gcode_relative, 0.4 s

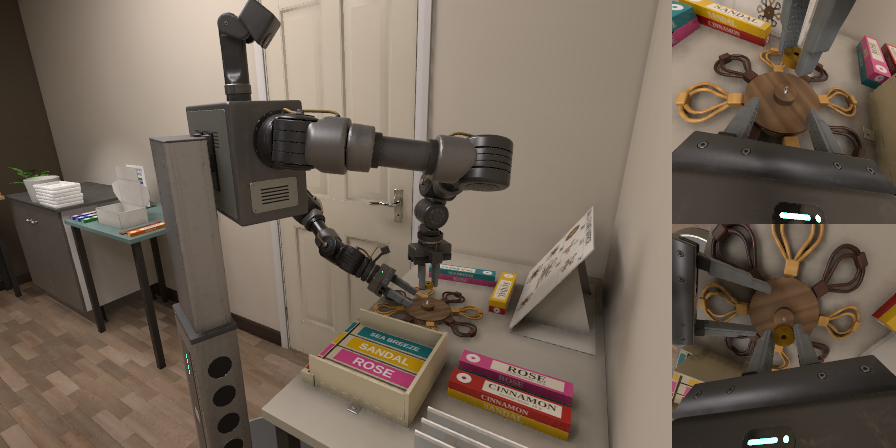R 442 -296 938, 1 0 -100, 94 -34 1, 28. L 413 -255 886, 50 -74 -46, -83 -55 -1, 66. Base. Camera -301 -943 1423, 53 79 -30, 82 -56 -4

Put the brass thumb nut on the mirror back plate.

T1 G91 G1 X-0.2 Y-0.1 Z-8.2 A0.0 B0.0 C0.0 S17.7
T2 G91 G1 X-0.2 Y-0.5 Z-4.6
